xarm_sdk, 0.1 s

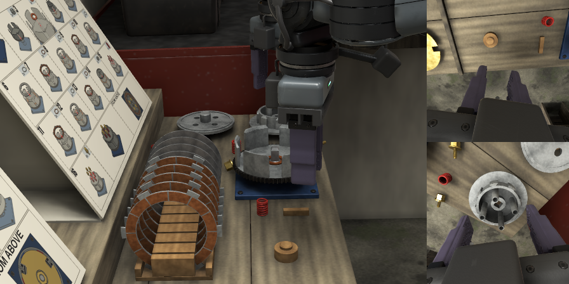R 425 -255 87, 0 0 -100, 71 -71 0, 78. L 409 149 119, 0 0 -100, -26 -97 0, 32. Base. Camera 472 873 468, 6 -92 -40, -100 -5 -5
right.set_servo_cartesian([425.0, -254.6, 87.0, 180.0, -0.3, 45.2])
right.set_gripper_position(707)
left.set_servo_cartesian([408.7, 149.4, 119.5, 179.9, 0.2, -15.1])
left.set_gripper_position(289)
base.move(0.0, 0.0, 0.0)

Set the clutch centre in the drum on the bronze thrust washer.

right.set_servo_cartesian([424.0, -255.0, 73.0, 180.0, -0.2, 45.2])
left.set_gripper_position(262)
